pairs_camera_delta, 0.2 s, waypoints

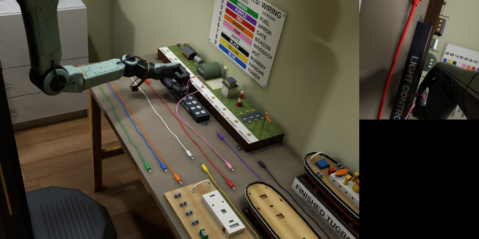R 37 -121 1600, 77 63 -10, 54 -56 64, 0, tips 21 44 128, 25 67 130, 8 54 76, -14 51 67. Base. Camera 916, 10 -79 -60

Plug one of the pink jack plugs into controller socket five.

position x=-3 y=+6 z=+6 rotation rx=-0.2 ry=-0.1 rz=+0.1 thumb thumb_x=+5 thumb_y=+16 thumb_z=-8 index index_x=+3 index_y=-15 index_z=-10 middle middle_x=+0 middle_y=+0 middle_z=+0 ring ring_x=+0 ring_y=+0 ring_z=+0 | base forward=+0 left=+0 turn_left=+0.0
